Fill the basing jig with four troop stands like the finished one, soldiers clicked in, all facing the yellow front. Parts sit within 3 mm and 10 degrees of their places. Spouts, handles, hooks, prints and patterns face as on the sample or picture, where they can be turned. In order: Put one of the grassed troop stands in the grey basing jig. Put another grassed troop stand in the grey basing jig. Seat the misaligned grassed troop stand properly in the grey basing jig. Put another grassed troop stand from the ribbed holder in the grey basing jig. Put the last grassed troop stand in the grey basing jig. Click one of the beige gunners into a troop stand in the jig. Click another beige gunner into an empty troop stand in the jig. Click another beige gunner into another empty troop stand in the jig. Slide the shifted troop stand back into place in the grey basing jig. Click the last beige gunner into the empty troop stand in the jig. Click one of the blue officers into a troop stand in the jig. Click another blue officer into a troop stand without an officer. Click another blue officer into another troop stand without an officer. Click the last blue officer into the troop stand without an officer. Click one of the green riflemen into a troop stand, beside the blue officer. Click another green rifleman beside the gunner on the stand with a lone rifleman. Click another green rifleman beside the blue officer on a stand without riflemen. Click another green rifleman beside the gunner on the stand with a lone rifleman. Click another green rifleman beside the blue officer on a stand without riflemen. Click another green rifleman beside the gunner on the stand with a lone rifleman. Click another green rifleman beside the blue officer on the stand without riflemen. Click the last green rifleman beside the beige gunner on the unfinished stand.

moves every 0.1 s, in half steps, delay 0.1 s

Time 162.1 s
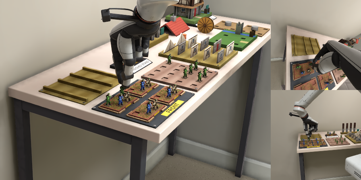C524 R498608526500600500463500593000t521551677i523579678m509562600r486558588l469557580e602496524

R561484554498500499500i499505500r500500503
R574492565m500500503r500500503l500500502
R578496569498500499500m500500503r500500503l501500502
R578498569
R581498572499500497500t500499500i500501500r500499502l501499502
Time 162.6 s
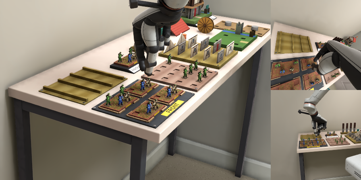C524 R517607543500600498462502593003t521549676i522584678m509562605r486558593l470557583e618484533

R578498569
R580498570
R575498567499500497500
R564502558
R551506543
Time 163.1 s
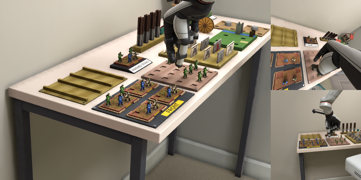C524 R537607561501600496462504592004t521548676i523584678m509562605r486557594l470556584e635478540

R529506524
R511502509
R503502503
hold
hold
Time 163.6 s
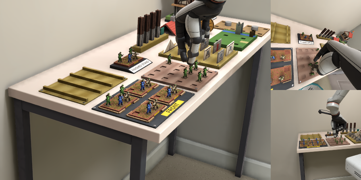C524 R541608564501600497462504592004t521548676i523584678m509562605r486557594l470556584e637477540

hold
R500506500
R500514500
R500522500
R502526501
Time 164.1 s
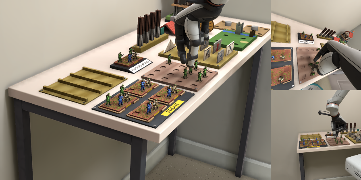C524 R540612564502600497462504592004t521548676i523584678m509562605r486557594l470556584e635478540

R502524501
R502518501t500502500i500498500
R502510501t500505500i500496500
R502504501
R502500501t500504500i500496500
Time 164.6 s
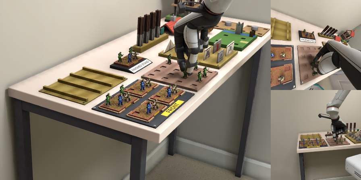C524 R540616564502600497462504592000t521552677i523581678m509562605r486557594l470556584e631479540

Rt500501500i500499500
Rt500502499i500497499m500500497r500501497l500500498
Rm500500496r500500496l500500497
R502498501t501504499i501496499m500500495r500500496l501500496
R502484501m500500496r500500496l501501497
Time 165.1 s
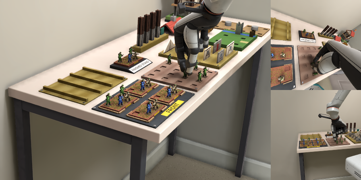C524 R541616564502600497462503592000t521552676i523580678m509562601r486557590l470556581e631479540

R500468500m500500496l500501497
R496448494r499501497
R491440485
R482456463
R469480442500502500500
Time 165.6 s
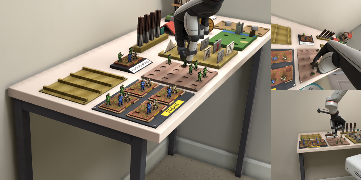C524 R537603559501600497462503593000t522552677i523580678m509562598r486558586l469557578e638477540

R460496424
R452498412
R452500412498500499500
R451500409
R451500409
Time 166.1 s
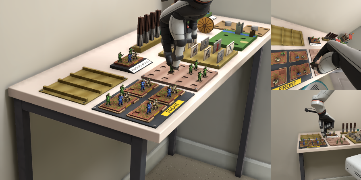C524 R526603537501600497463503593000t522552677i523580678m509562598r486558586l469557578e625482532

R453500410497502501500
R452500412
R450498411
R454498413
R457500416499500502500
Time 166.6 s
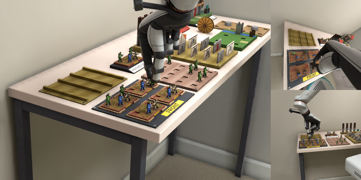C524 R511603509501600497465503594000t522552677i523580678m509562598r486558586l469557578e611490521

R462500430499502502500
R472498450
R486498474
R496498489
hold
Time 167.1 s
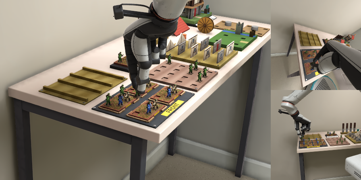C524 R505604499501600497466503594000t522552677i523580678m509562598r486558586l469557578e605497515

hold
R501498503
hold
hold
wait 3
R503514503496500498500
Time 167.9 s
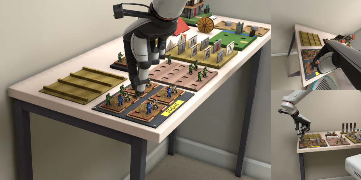C524 R505604499501600497465503594000t522552677i523580678m509562598r486558586l469557578e605497515

R503532503493500497500
R503538503
R501532503
R502522501
R504516502
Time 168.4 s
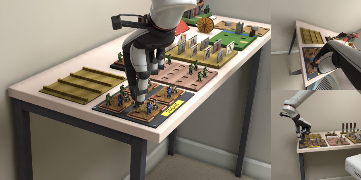C524 R505612499503600494465507594000t522552677i523580678m509562598r486558586l469557578e602499514

R504510502
R502506501
R502502501
hold
hold
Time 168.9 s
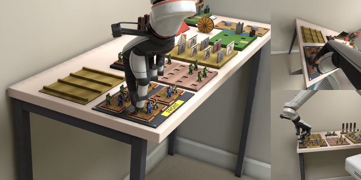C524 R505614499502600494465507594000t522552677i523580678m509562598r486558586l469557578e602500514

hold
Rt500502500i500498500
Rt500501500i500499500
Rt500499500i500501500
R501500503t500498500i500502500
Rt500497500i500503500
Rt500497500i499503500
